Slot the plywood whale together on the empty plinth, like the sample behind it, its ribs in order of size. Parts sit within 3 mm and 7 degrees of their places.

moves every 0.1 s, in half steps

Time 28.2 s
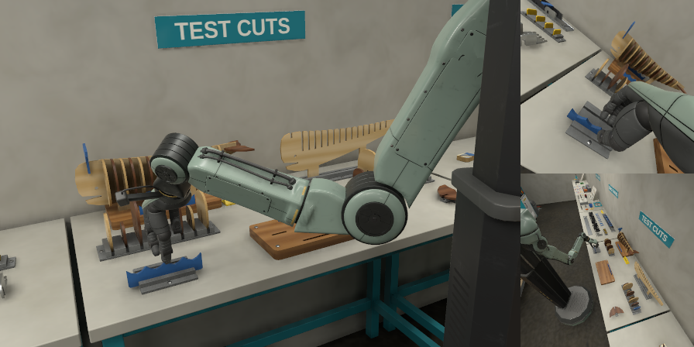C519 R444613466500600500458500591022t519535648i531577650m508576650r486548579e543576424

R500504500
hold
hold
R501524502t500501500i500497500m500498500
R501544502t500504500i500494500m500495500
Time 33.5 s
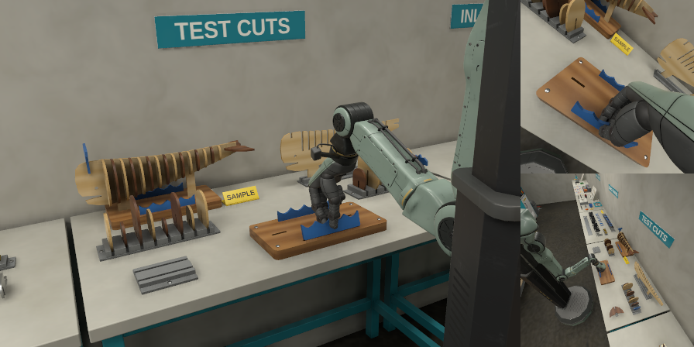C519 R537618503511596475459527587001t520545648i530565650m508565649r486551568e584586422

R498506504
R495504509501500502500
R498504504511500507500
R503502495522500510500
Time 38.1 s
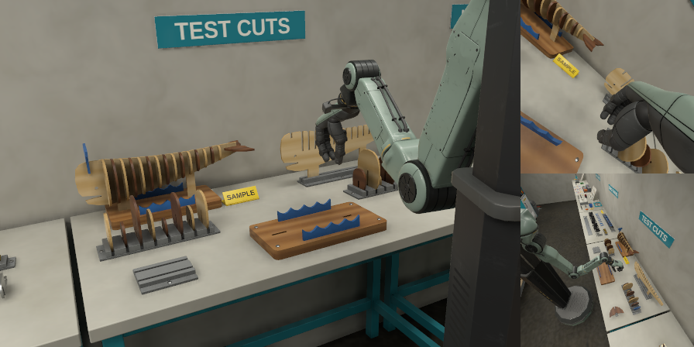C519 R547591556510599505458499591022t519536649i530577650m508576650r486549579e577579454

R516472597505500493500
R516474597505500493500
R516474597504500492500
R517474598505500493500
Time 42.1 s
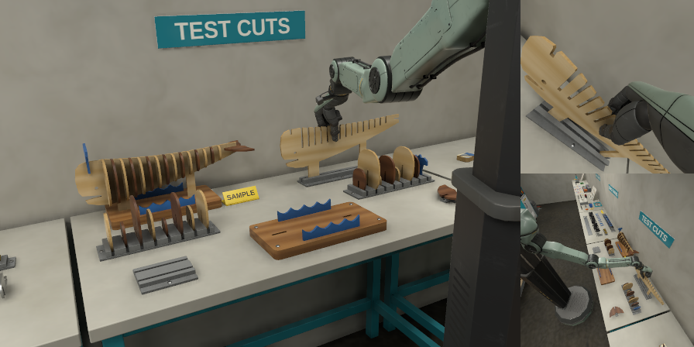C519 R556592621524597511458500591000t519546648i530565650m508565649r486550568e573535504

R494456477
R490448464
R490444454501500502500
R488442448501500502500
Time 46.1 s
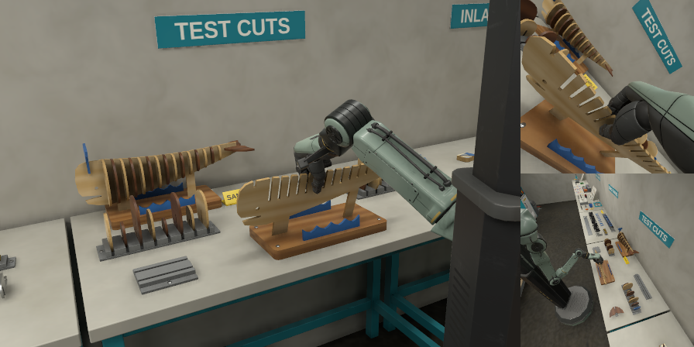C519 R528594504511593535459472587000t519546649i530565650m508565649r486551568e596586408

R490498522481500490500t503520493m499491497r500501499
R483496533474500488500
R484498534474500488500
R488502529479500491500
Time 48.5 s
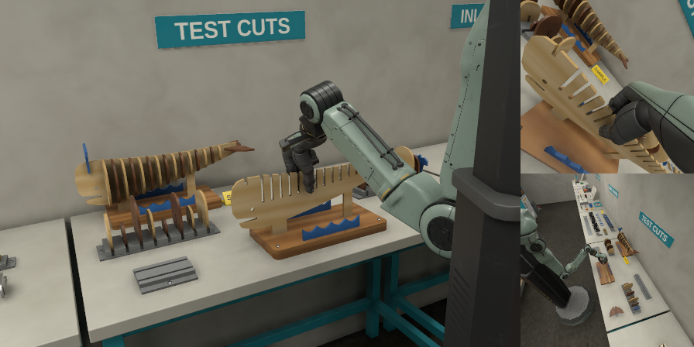C519 R524597513521597514457496590003t519544649i531566650m508566651r486552567e579586425

R501494502i499501500m500501500
R501482502t500500499i500501500m500501500
R500464500t500498500i500503500m500503500
R500454500t500493500i500507500m500507500r500499504
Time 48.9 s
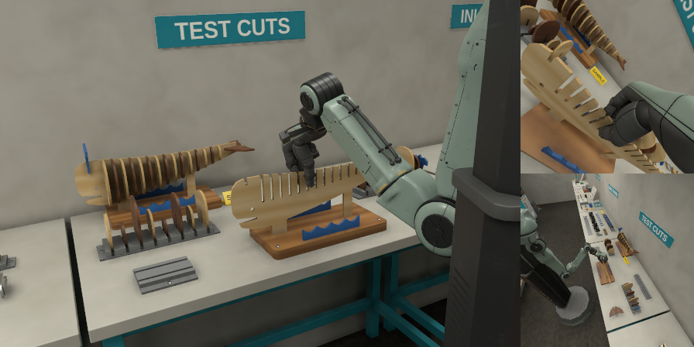C519 R524591513521597514457496590007t519543649i530569650m508569651r486552567e577585427

R500468500t500492500i500508499m500508499r500498506
Rt501495500i500506500r500499506
Rr500499507
Rr500499506
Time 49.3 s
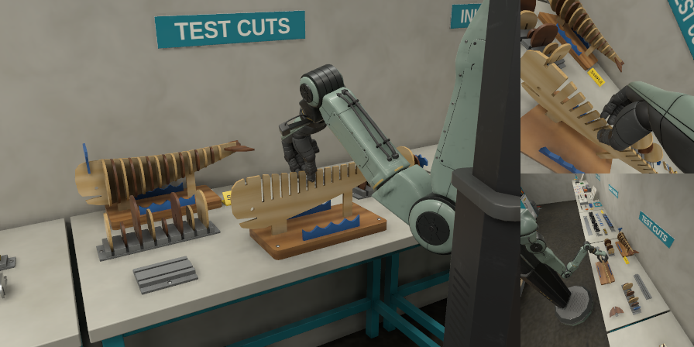C519 R524589513521597514457496590021t520536649i530576650m508576650r487549576e575585429

hold
Rt500495501i501507502m500503501r500499503
Rt499480503i500523503m500515503r500497516
Rt500468502i498534502m499532503r498511546
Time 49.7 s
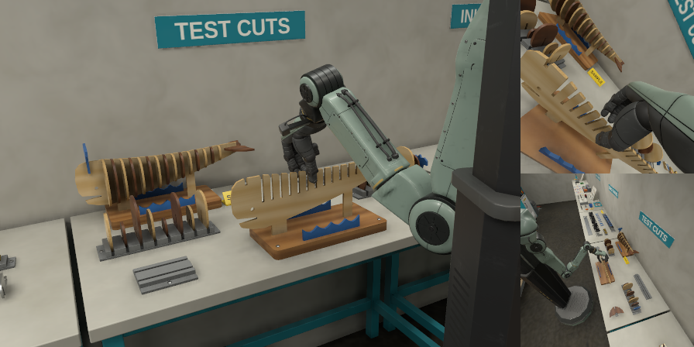C519 R524589513521597514457496590046t519524651i531592653m508586652r487546589e575585429

Rt500459498i497539497m498536501r497555563
Rt501469496i497526495m497533497r497575547
Rm498519497r500555519
Rr501524500
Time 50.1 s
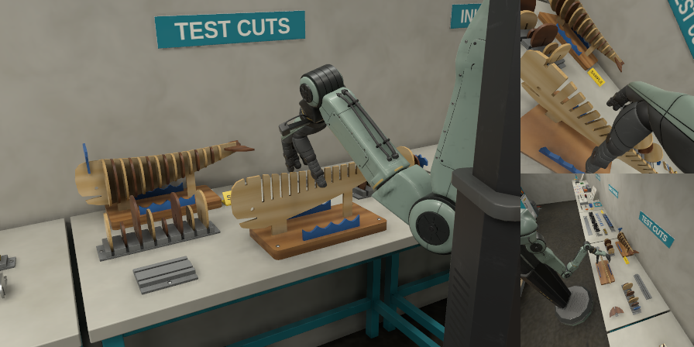C519 R524589513521597514457496590115t520488648i527621650m505624650r484616647e575585429

Rm500503499r500512498
R501498502t500501501i500501500m500499500r500504498
R514490514t500505502i500497500m500495500r500497499
R533482530t500508501i500494500m500492500r500491500
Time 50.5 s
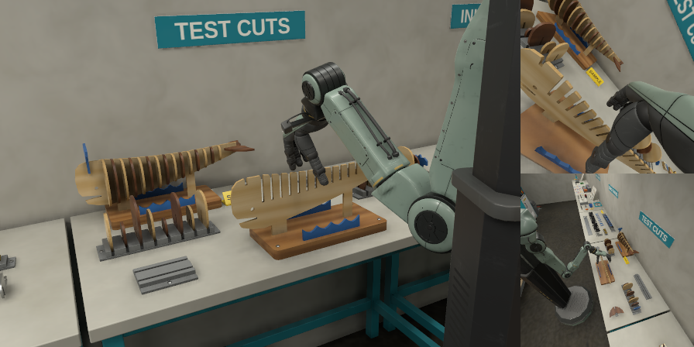C519 R526587515521597514457496590111t520490648i527619651m505622650r484619645e575585430

R551476546500502503500t500510501i500491500m500490500r500490500
R566470560498502504500t499510500i500491499m500489500r500495500
R574470566498502504500t499501500i500501500m500499500r500498500
R575474568500502503500t500509501i500497500m500498500r500497500
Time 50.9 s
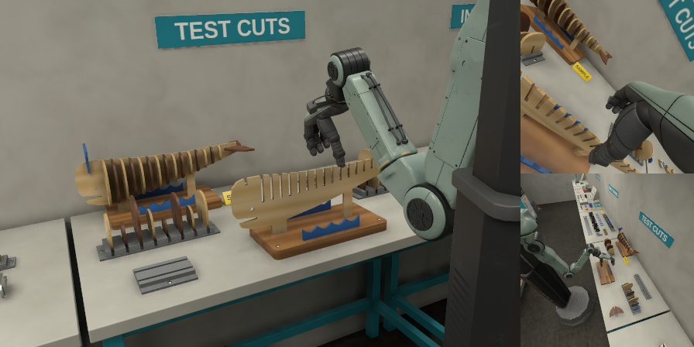C519 R541581528518598513458496591095t519499649i527613650m505613650r484612646e575583437

R575478568501502504500t500501500i500498500m500498500
R576482569500502506500t500502500i500497500m500495500
R577486571500502506500t500500499i500499500m500497500
R577490571501502504500t500502500i500499500m500499500
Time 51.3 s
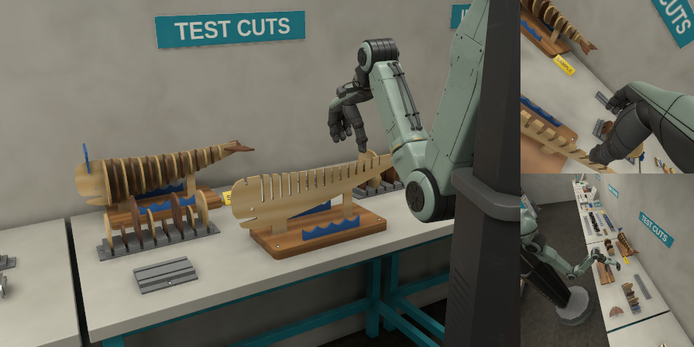C519 R558578544514598512459495591087t520503649i527609650m505609650r484609645e579581448

R577498571500504506500t500511501i500493500m500497500
R576504569500504506500t500500499i500500499m500499500
R576508569500502506500t500502500i500500499m500499500
R579512569500502506500t500495499i500504500m500501500
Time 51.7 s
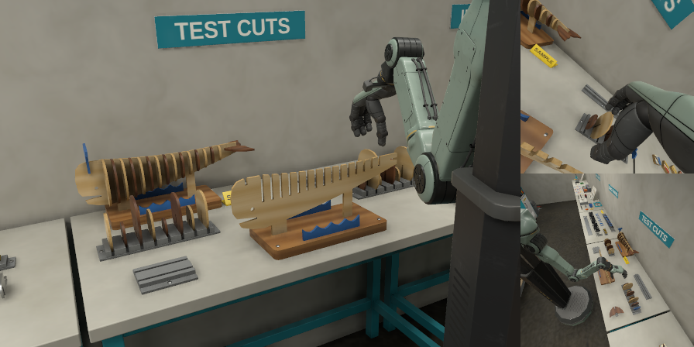C519 R575579559509599510461494592082t519507649i527607650m505608650r484609645e586577459

R576516569501504507500
R575522568501504507500
R575524568500502506500
R575526568501502504500
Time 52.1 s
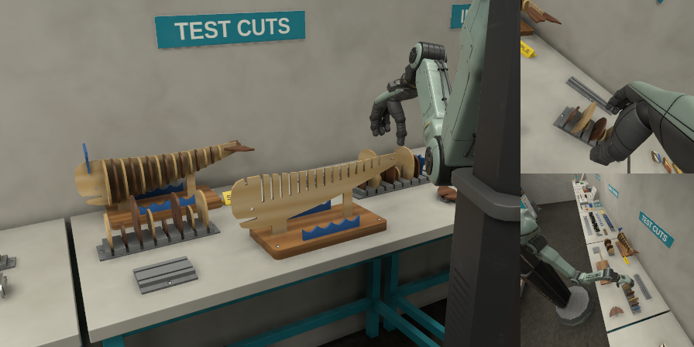C519 R592583574504600509463494593086t519504649i527609650m505608650r484609645e594572468

R575526568502502506500
R575526568501502507500
R573528569500504506500
R571530566501504504500
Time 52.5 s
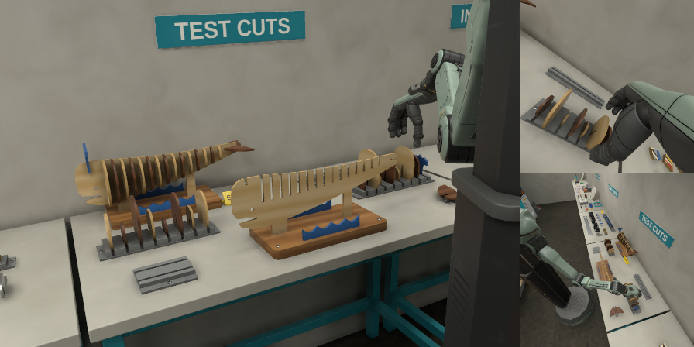C519 R608590589499600507466493594086t519504649i527609650m505608650r484609645e603564478

R564532561
R560532556501502502500
R552534550501502502500
R544536544501502502500
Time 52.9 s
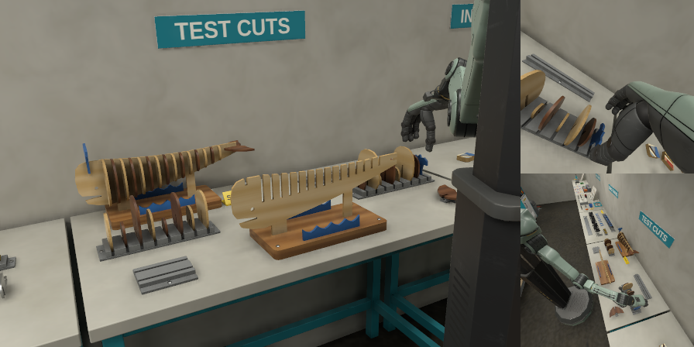C519 R622597601497600507467492594086t519504649i527609650m505608650r484609645e611553488

R533534533
R517528520503500500500
R504520507
R500514503
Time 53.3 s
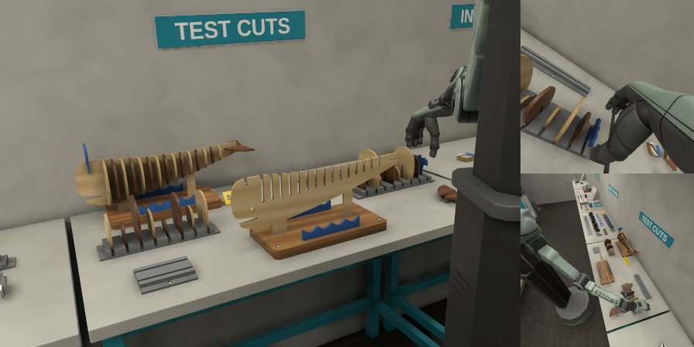C519 R626602605496600508467491594086t519504649i527609650m505608650r484609645e614546492

R498508501
hold
hold
hold
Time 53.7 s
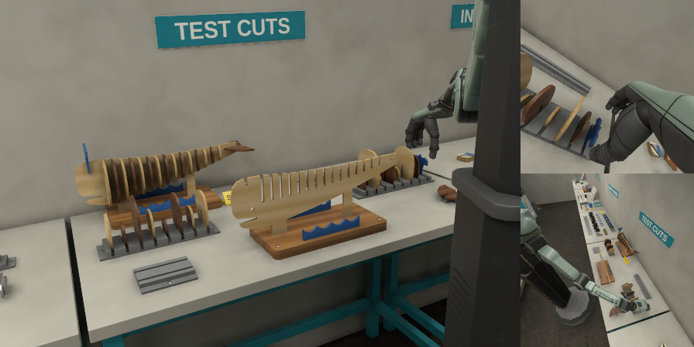C519 R626603605496600508467491594086t519504649i527609650m505608650r484609645e614546492

R500526500t500502500i500499500m500498500r500498500
R502548499499500498500t500506500i500496500m500495500r500495500
R502544499t500509500i500492500m500492500r500492500
R500524500500500500500t500511500i500490500m500490500r500490500
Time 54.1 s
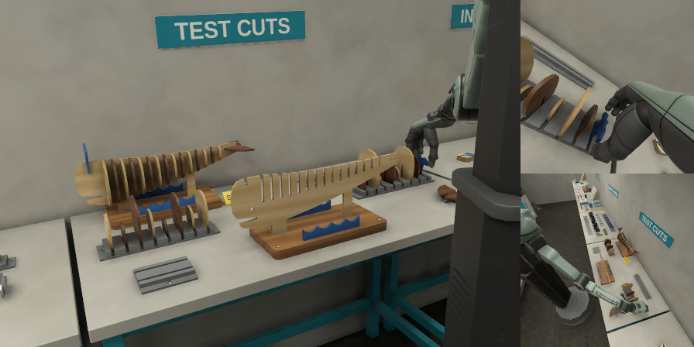C519 R626611605497600507467492594073t520511649i527603650m505602650r484603645e614545493

R500510500t500511500i500490500m500489500r500489500
R500502500t500504500i500496500m500495500r500495500
Rt500498500i500500499m500500499r500495500
Rt500505500i500496500m500500499
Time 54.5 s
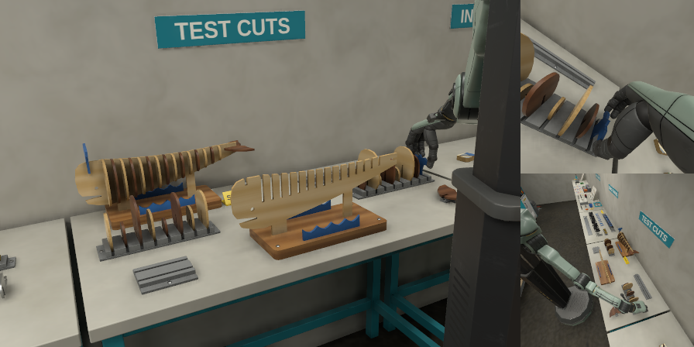C519 R626612605496600508467492594064t519514649i527599650m505595650r484594646e614545494

Rt501515498i500492499m500497499
Rt501521497i500489499m500495499
Rt502518498i500488499
Rt502518498i499483499m500495500r500497500
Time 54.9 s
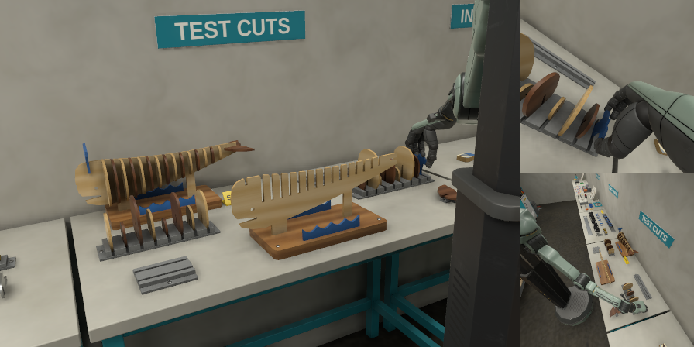C519 R626612605497600508467492594057t519520648i528600650m506591648r484592646e614545494

Rt502517498m500496500r500496500
Rt502515498i499484499
Ri500483498
R500494500t503517497i500482498
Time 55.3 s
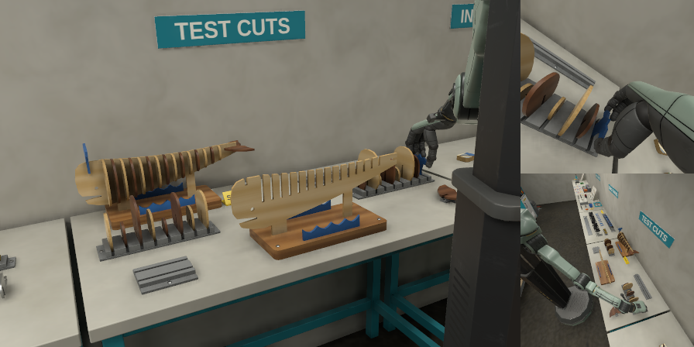C519 R626612605496600508467492594055t519519648i528599650m506587649r484589646e614545494

R500486500
R500480500t503518497m500499500
R499474498
R499456498
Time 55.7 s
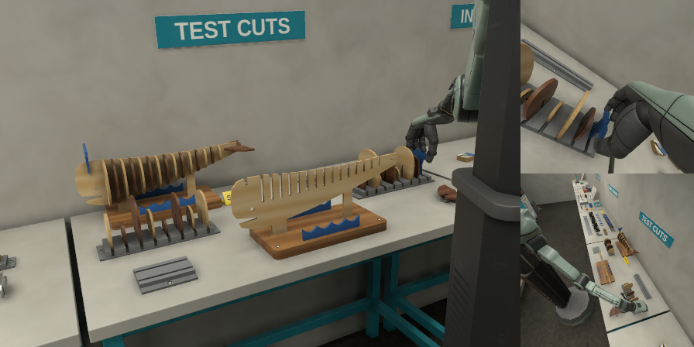C519 R626607605497600508467492594054t519519648i528599650m506586649r484589646e614546493

R496438498
R488420492
R477408482
R465408474
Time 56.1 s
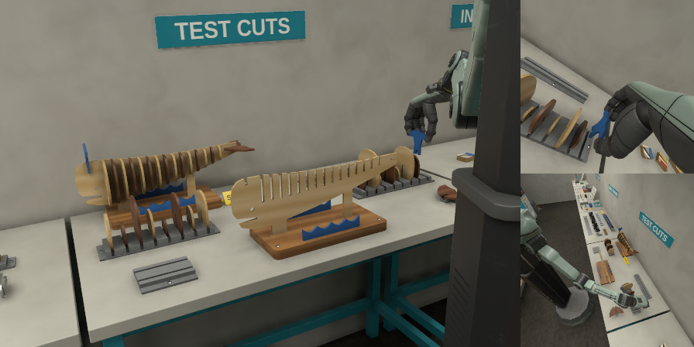C519 R622588602497600508467491594054t519519648i528599650m506586649r484589646e612549491

R453416466
R440430456
R432440450
R423454442
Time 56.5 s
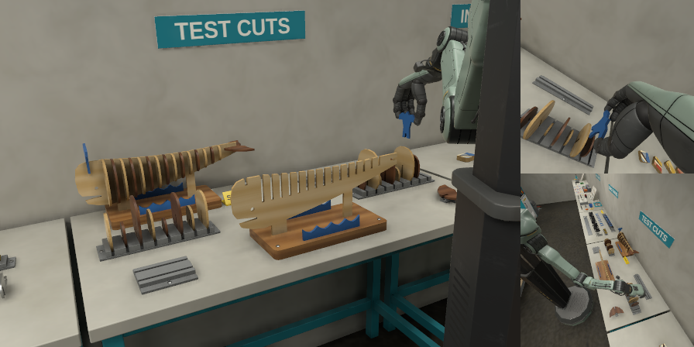C519 R609573592497600509467491594054t519519648i528599650m506586649r484589646e606556486

R419468437
R415480436
R412488435
R412492435
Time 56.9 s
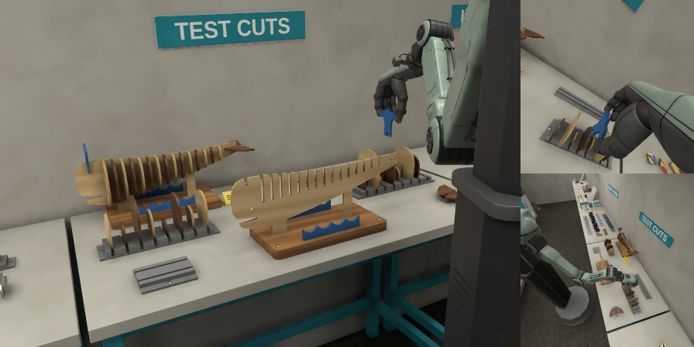C519 R590569578497600509467491594054t519519648i528599650m506586649r484589646e597564479

R413494437
R412494435
R412494435
R412494435t504518497i498482498
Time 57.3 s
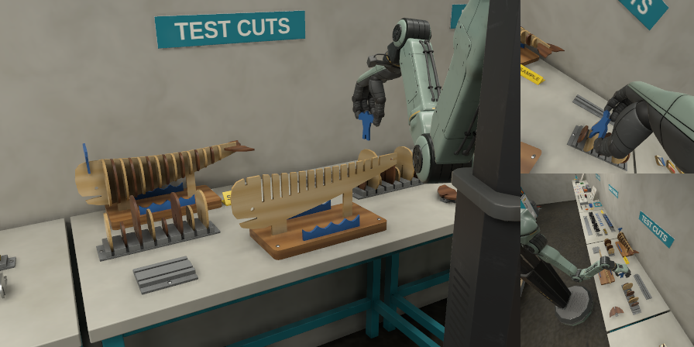C519 R571567564497600508467491594054t519519648i528599650m506586649r484589646e588571470

R414494434
R414494434
R413494437
R413494437
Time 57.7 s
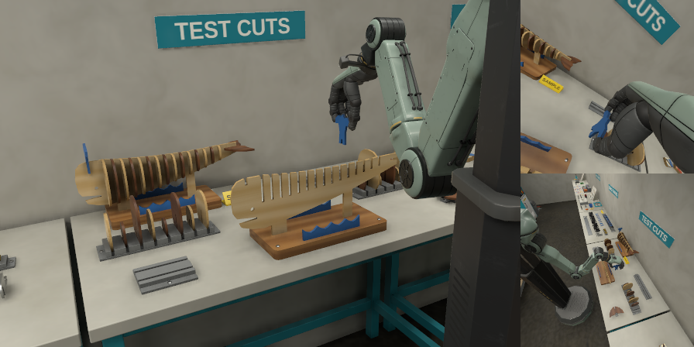C519 R552565549497600508467491594055t521519648i526599650m506586649r484589646e580575463

R415494436
R415494436
R415492436
R415494436t501518497
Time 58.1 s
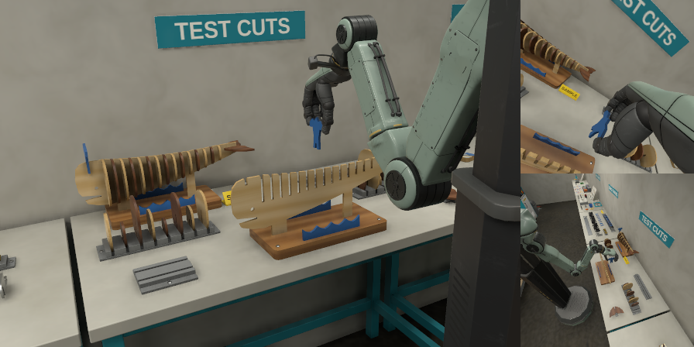C519 R533564535497600508467491594055t521519648i526599650m506586649r484589646e571577456

R415494436
R415492436
R415492436
R416494434
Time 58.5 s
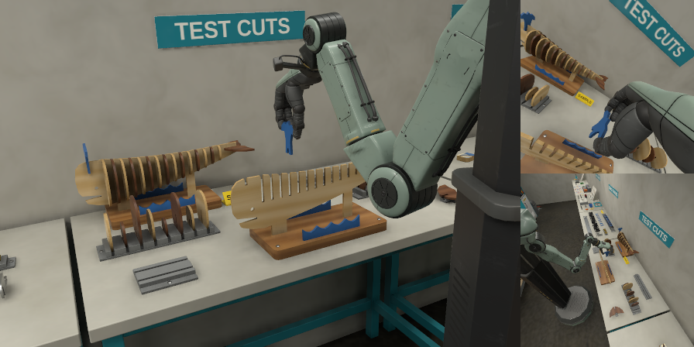C519 R514562521497600508467491594055t520519648i526599650m506586649r484589646e562577450

R416496434
R418498433
R421502431
R431508433
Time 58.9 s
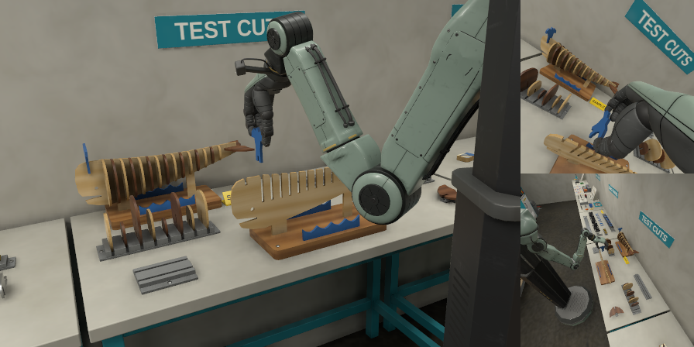C519 R496563505497600508467491594055t520519648i526599650m506586649r484589646e553577443

R444512440
R466514456t501518497i501482498
R485514473
R496512485
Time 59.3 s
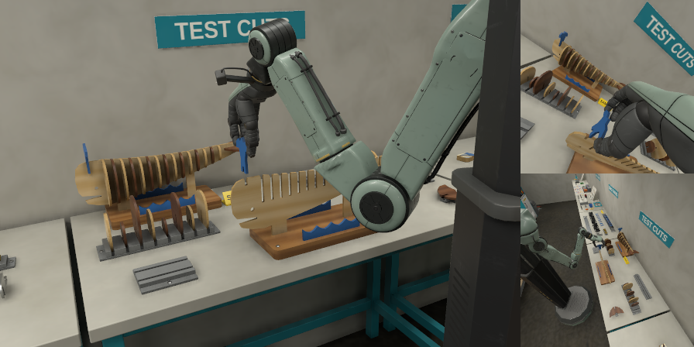C519 R489566497497600508467492594054t519519648i528599650m506586649r484589646e551578438

R501508492
hold
hold
R500500500
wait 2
R500504500500502500500
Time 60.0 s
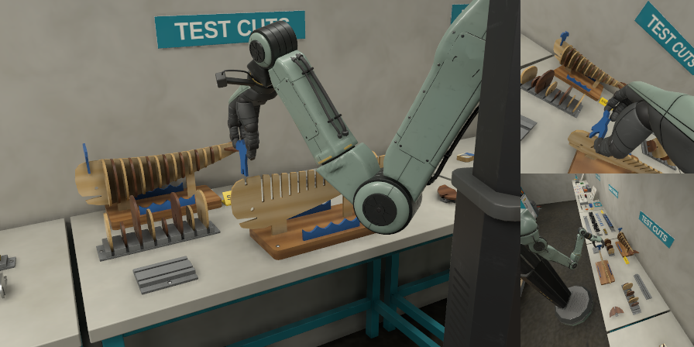C519 R489566496497600508467492594054t519519648i528599650m506586649r484589646e552578437

R502510499499506498500
R500516497
R500520500
R500524500
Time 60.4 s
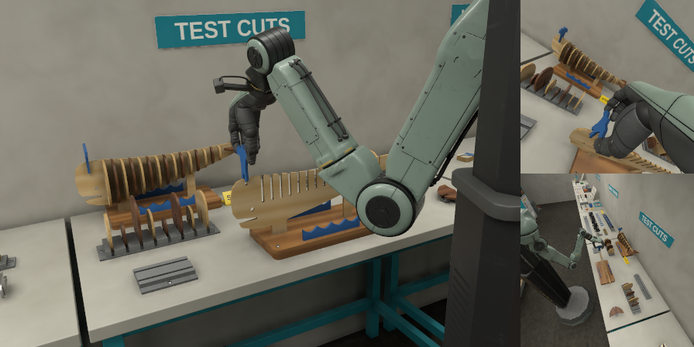C519 R489570496497600507469492595054t519519648i528599650m506586649r484589646e554579435

R502526499
R502526499t504518498i498482498
R500520500
hold
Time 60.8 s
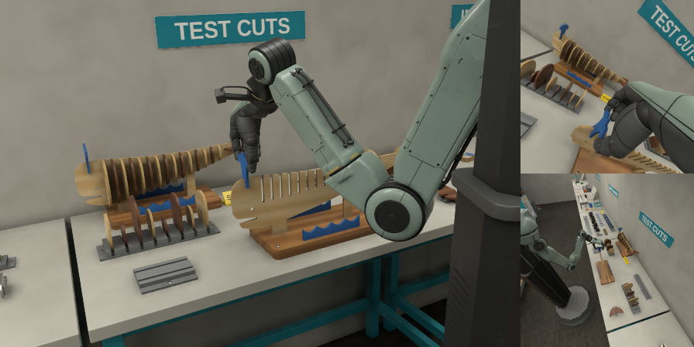C519 R489574496497600507469492595055t520519649i527599650m506586649r484589646e557580434

hold
R500504500
hold
hold
R500508500500496500500
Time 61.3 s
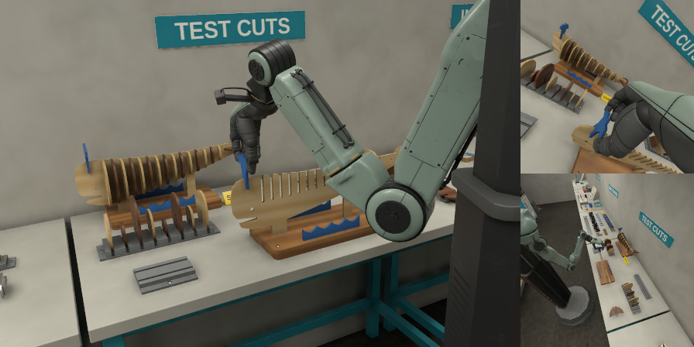C519 R489574496497600507469492595055t520519649i527599650m506586649r484589646e557580434

R500514500498494501500
R502516499497494500500
R503512500
R500508500t501518497
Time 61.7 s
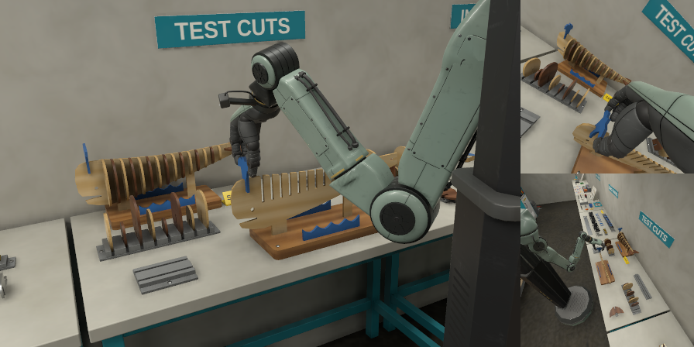C519 R489576496497600506466493594055t521519649i527599650m506586649r484589646e559581433

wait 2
R500504500t501514498i500486499
Rt501505500i500495500
R498502501t501500500i500501500
R500498500t500499500m500501500r500501500
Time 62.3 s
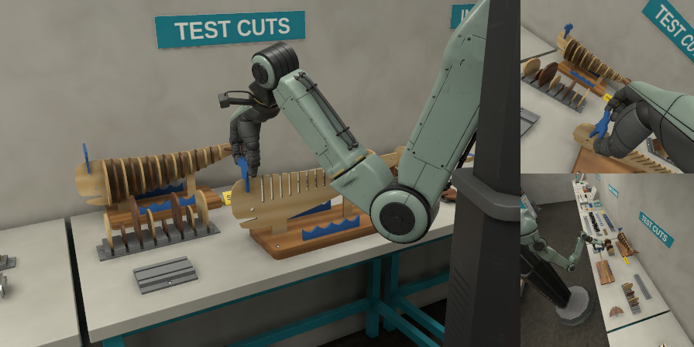C519 R489576496497600506466493594056t520518649i527601650m506586649r484589646e558581433

R500492500m500502500r500502500
R503486503t500499500i500501500
R520484520t500498500i500502500m500503500r500503500
R542486541t500493500i500506500m500508501r500508500
